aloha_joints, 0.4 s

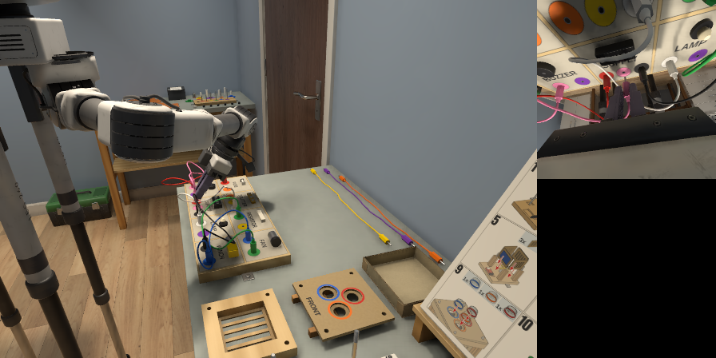R joints 68 92 -103 126 -66 98 57, 492 -41 873, -58 0 -81, 0 -100 0, 12. Torso joints 648. Base. Camera 455 -869 1285, 25 87 -43, 96 -28 -3
[1.186, 1.607, -1.803, 2.195, -1.157, 1.704, 0.990, 0.11, 0.648, 0.000, 0.000, 0.000]

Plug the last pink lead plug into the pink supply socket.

[1.183, 1.576, -1.825, 2.189, -1.192, 1.702, 0.993, 0.00, 0.650, 0.000, 0.000, 0.000]
